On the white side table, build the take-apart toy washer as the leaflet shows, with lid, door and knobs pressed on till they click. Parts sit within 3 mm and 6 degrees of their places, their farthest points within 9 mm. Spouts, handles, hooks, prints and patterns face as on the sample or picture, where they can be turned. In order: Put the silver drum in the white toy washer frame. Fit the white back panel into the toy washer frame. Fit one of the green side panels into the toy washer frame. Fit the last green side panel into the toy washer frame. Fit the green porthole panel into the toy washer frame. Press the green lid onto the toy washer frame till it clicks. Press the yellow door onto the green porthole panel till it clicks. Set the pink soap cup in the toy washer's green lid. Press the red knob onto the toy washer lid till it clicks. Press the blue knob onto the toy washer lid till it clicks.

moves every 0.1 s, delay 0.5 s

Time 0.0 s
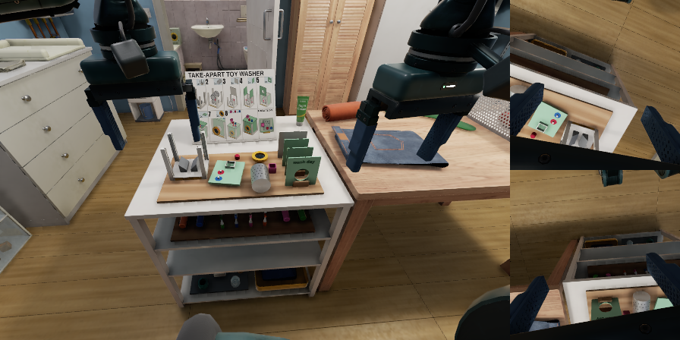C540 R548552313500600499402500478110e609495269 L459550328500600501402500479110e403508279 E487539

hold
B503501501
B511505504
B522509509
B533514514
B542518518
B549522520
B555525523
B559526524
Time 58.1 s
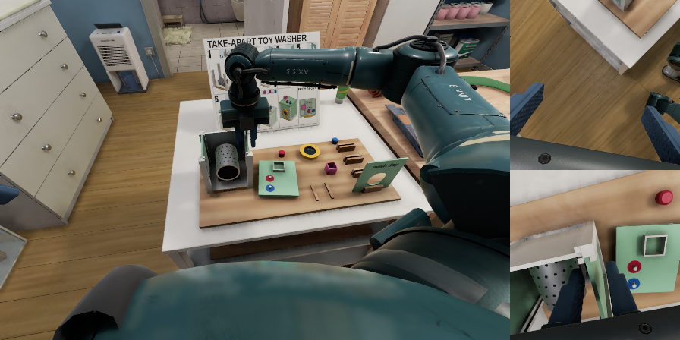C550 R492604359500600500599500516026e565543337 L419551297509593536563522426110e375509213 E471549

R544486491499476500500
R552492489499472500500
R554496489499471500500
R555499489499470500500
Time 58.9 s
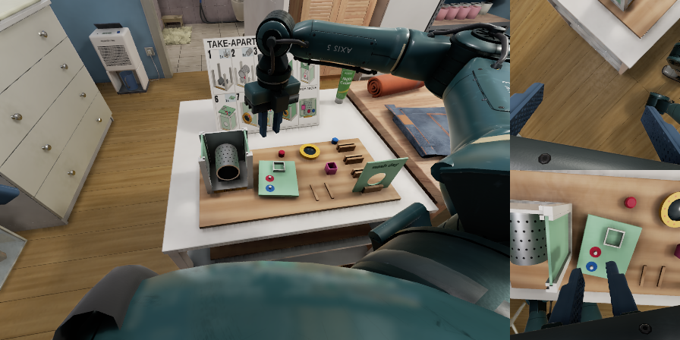C550 R513590354500600500584500553026e587539327 L419551297509593536563522426110e375509213 E471549

R555501489499469500500
R555502489499470500500
R553505489499471500500
R549511489499472500500e518502460
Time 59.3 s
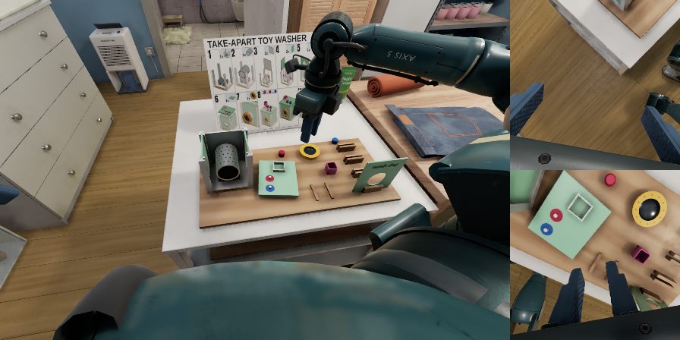C550 R537590349500600499554501584026e605539312 L419551297510593536563522426110e375509213 E471549

R540515491499477500500e513503468
R524515495500486500500
R510513498500494500500
R503508499
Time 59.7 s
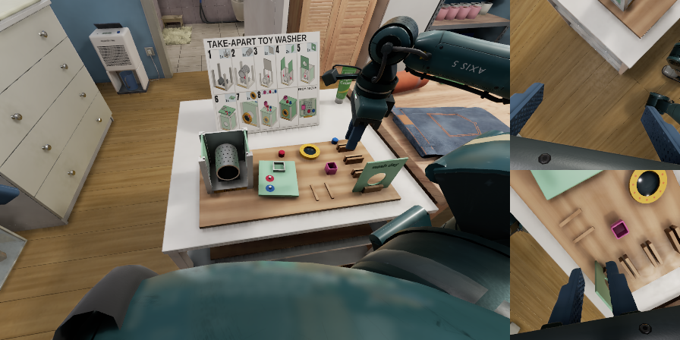C550 R558590345500600498517502598026e615539297 L419551297509593536563522426110e375509213 E471549

hold
hold
R500507500
R500515499
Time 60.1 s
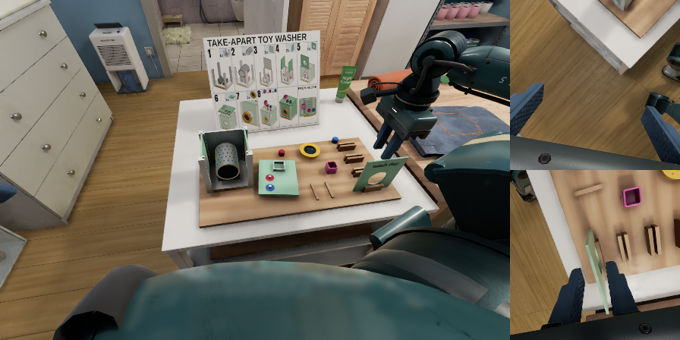C550 R575596341500600497484503599026e621539283 L419550297509593536563523426110e375509213 E471549

R500520499
R500520499
R500516500
R500511500
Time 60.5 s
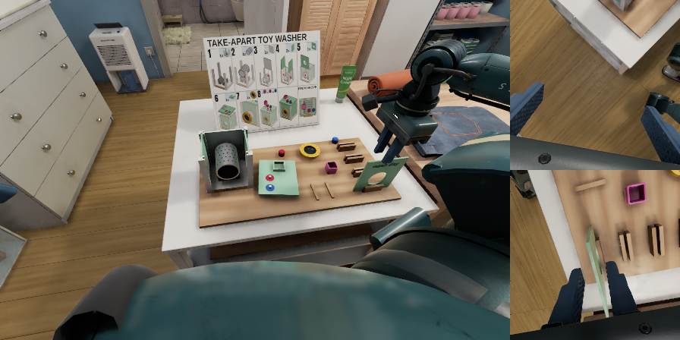C550 R575597341500600497484503599026e621539283 L419550297509593536563522426110e375509213 E471549

R500505500
hold
hold
R500500500500499500474
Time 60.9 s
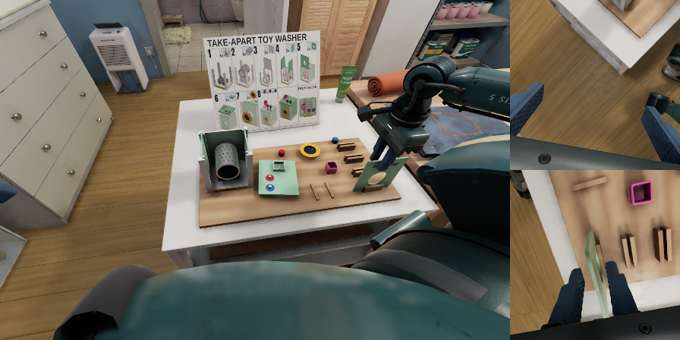C550 R575604341500600497484503599026e621538283 L419550297509593536563522426110e375509213 E471549

hold
hold
hold
hold
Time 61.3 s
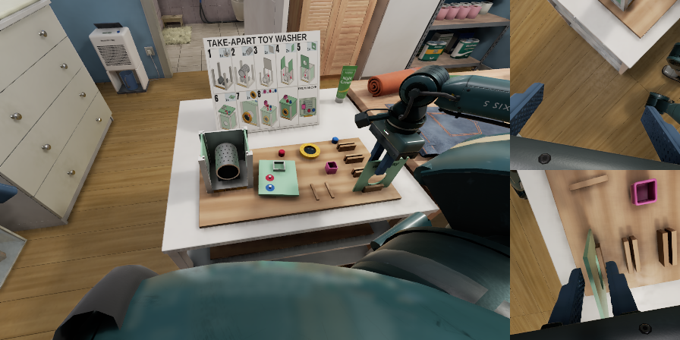C550 R575607341500600497484503599026e621538284 L419550297509593536563522426110e375509213 E471549

hold
hold
hold
R500494500
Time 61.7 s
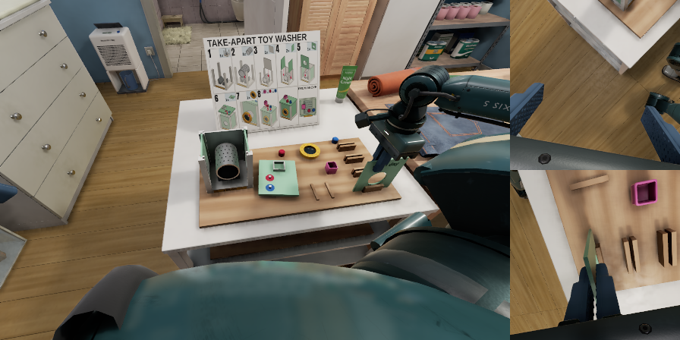C550 R575607341500600497483503599003e621538284 L419550297509593536563522426110e375509213 E471549

R500488500
R499481500
R497476501
R488472501
R476470500
R464471500
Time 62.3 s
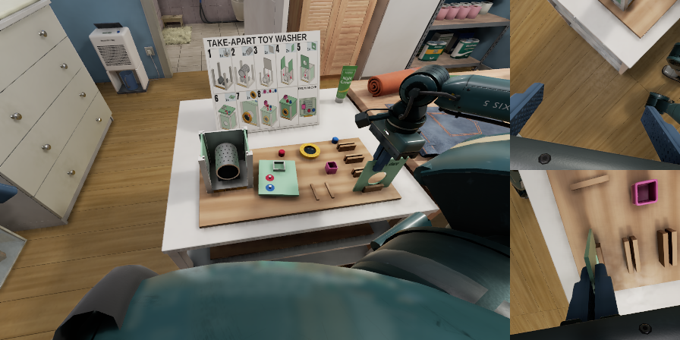C550 R575606341500600497483503599003e621538283 L419550297509593536563522426110e375509213 E471549

R455474501
R449478500501500500500
R447480500
R447481500e472496542
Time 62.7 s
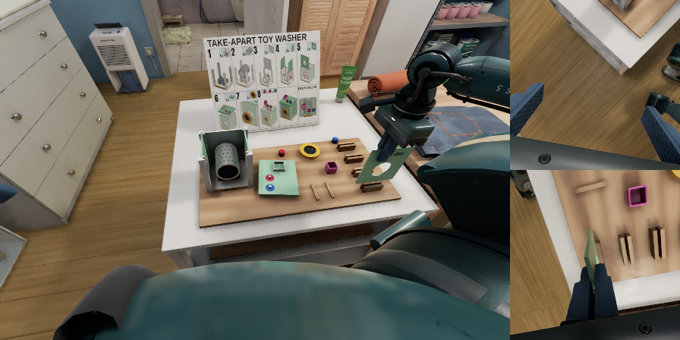C550 R572595341500600497483503599003e620538286 L419550297509593536563522426110e375509213 E471549

R447482500e469492541 Le500497500
R447482499e465490540
R448482499
R448482500
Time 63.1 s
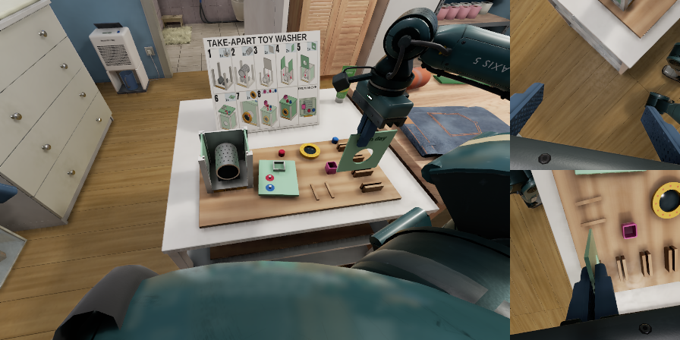C550 R552584341501600498483502599003e612539302 L419550297509593536563522426110e375509213 E471549

R447483500501500501500
R447484500
R446485499
R446488499
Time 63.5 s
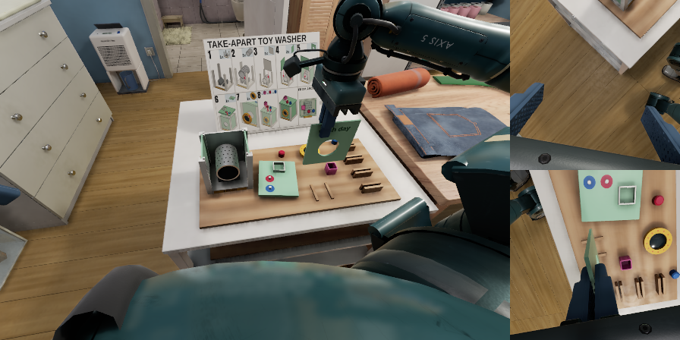C550 R530577341501600498483502599003e597536320 L419551297509593536563522426110e375509213 E471549

R446492500e449487515
R447496500501500500500
R450501500
R462508500
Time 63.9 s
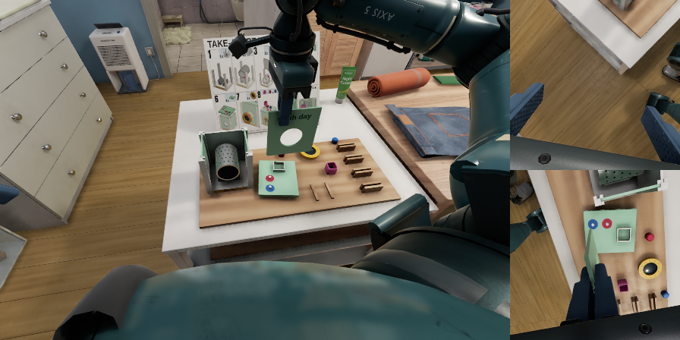C550 R507570341501600499483501599003e577532332 L419551297509593536563523426110e375509213 E471549

R475513500
R488512500
R497510500
hold
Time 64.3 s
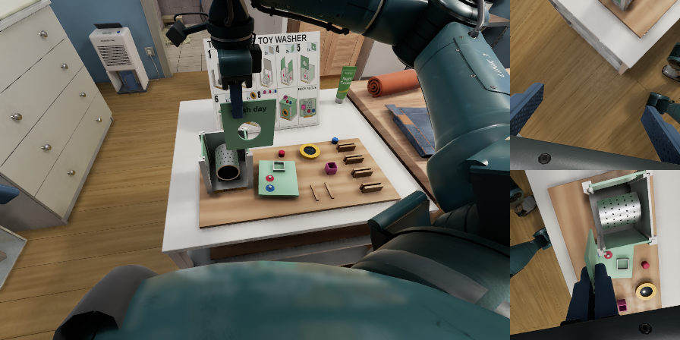C550 R484567341501600500483501599003e555527338 L419551297509593536563523426110e375509213 E471549

hold
hold
R500500500
R500502500
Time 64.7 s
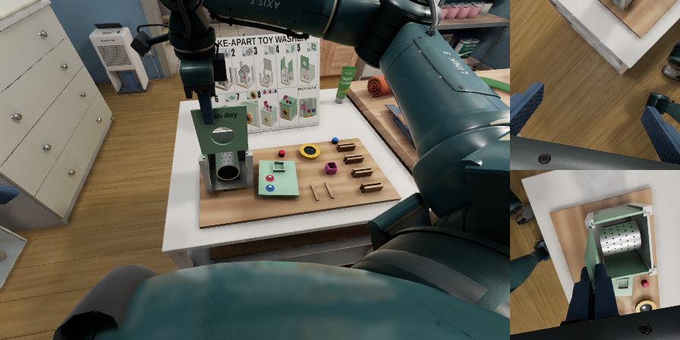C550 R475572341501600500484500599003e549529338 L419551297509593536563522426110e375509213 E471549

R500503500
R500504500
R500505500
R500506500
R500505499
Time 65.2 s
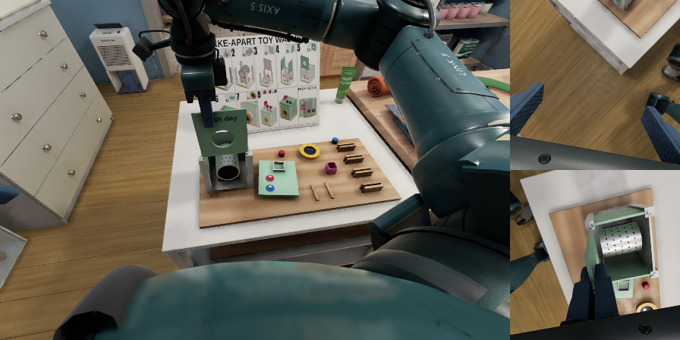C550 R475573340500600500483500599003e549530339 L419551297509593536563522426110e375509213 E471549

R500503500
hold
hold
hold
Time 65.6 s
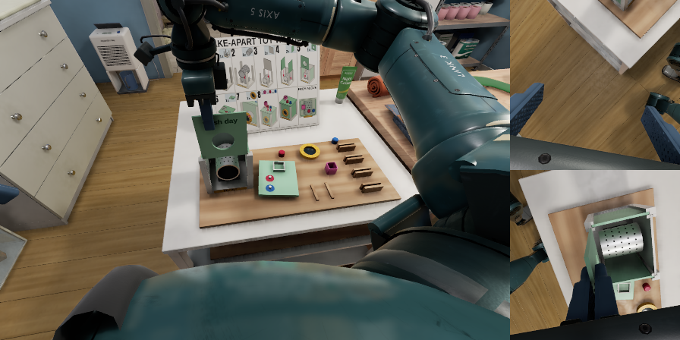C550 R475575340501600500483500599003e549531339 L419551297509593536563522426110e375509213 E471549

R500508500
R500518500
R501530500
R501537500
R500540500
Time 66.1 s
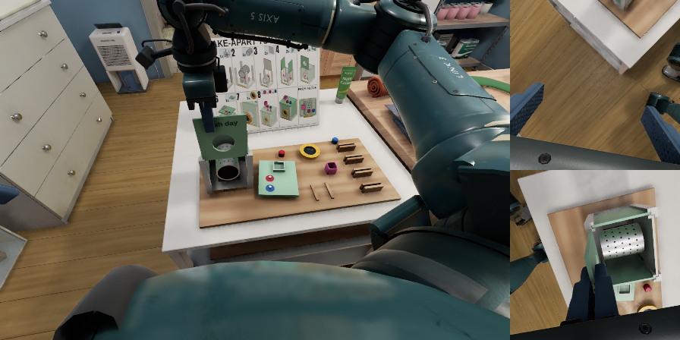C550 R475576340501600500483500599003e549531339 L419551297509593536563522426110e375509213 E471549

R500540500500500501500
R500535500
R500527500
R500517500
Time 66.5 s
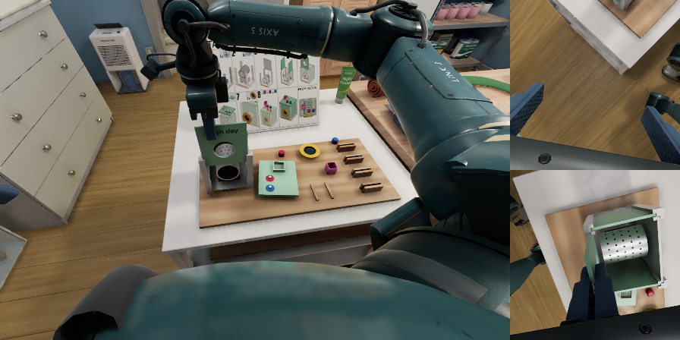C550 R475585340501600500483500599003e550536339 L419551297509593536563522426110e375509213 E471549

R500509500
R500504500
hold
R500500500
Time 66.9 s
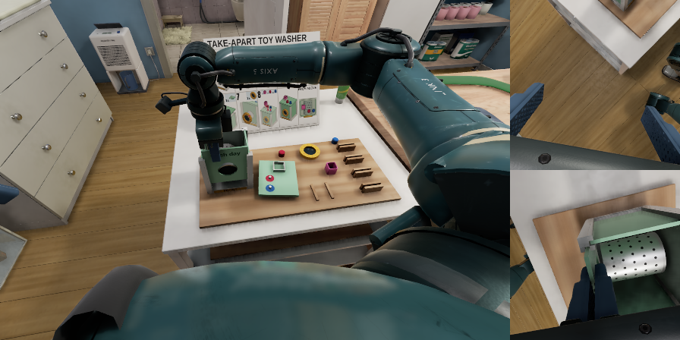C550 R475599340500600499483501599003e551542339 L419551297509593536563522426110e375509213 E471549

hold
R500500500500500500523
hold
hold
